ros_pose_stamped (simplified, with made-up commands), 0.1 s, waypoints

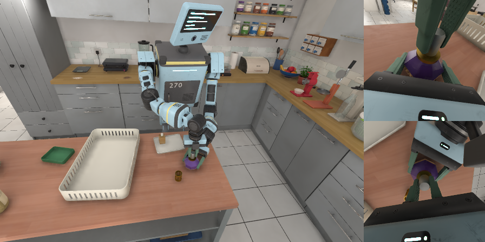R 606 -66 91, 0 0 -100, 14 99 0, 25. L 611 -70 26, 64 -67 -38, -72 -69 0, 80. Base. Camera 1198 -322 744, -79 24 -57, 25 97 6
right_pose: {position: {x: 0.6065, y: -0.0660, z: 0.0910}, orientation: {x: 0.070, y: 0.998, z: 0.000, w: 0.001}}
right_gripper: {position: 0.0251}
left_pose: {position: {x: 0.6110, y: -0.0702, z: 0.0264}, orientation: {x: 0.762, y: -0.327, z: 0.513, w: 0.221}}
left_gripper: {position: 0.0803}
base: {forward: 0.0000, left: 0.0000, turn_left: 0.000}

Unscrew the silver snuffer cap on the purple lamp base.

right_pose: {position: {x: 0.6065, y: -0.0658, z: 0.0928}, orientation: {x: -0.148, y: 0.989, z: 0.000, w: 0.000}}
right_gripper: {position: 0.0001}
left_pose: {position: {x: 0.6110, y: -0.0702, z: 0.0264}, orientation: {x: 0.761, y: -0.329, z: 0.513, w: 0.223}}
left_gripper: {position: 0.0701}
base: {forward: 0.0002, left: 0.0000, turn_left: 0.000}
